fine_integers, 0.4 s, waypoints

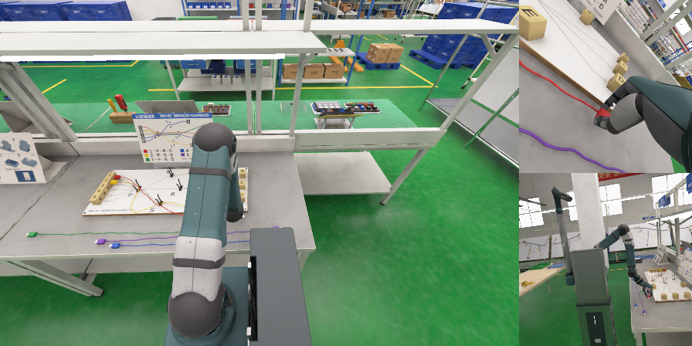R 31 -435 867, -1 0 -100, -9 -100 0, 6, tips 15 32 124, 16 62 125, 7 44 65. Base. Head -92 46. Camera -63 92 1709, -2 -70 -72, -100 3 0
3125,-43482,86728,31383,-1394,-124,576,1537,3225,12385,1552,6215,12494,690,4386,6457,0,0,0,-15998,7982

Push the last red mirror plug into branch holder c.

6015,-43472,92986,31469,-487,-106,0,1950,6734,10603,2237,2796,10690,689,4489,6288,-13,1,-1,-15978,7983
